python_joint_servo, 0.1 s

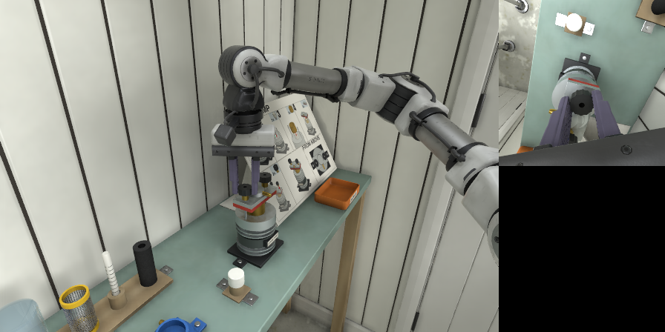R joints 39 106 -72 108 -69 101 -59, 662 134 174, 0 0 -100, 75 67 0, 27. Torso joints 526. Camera 276 469 445, 68 -61 -41, -67 -74 -2
arm.servo_j([0.687, 1.844, -1.258, 1.884, -1.212, 1.769, -1.024])
arm.gripper.move(0.027)
torso.move(0.526)

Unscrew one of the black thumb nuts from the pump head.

arm.servo_j([0.684, 1.842, -1.248, 1.885, -1.214, 1.777, -1.489])
arm.gripper.move(0.016)
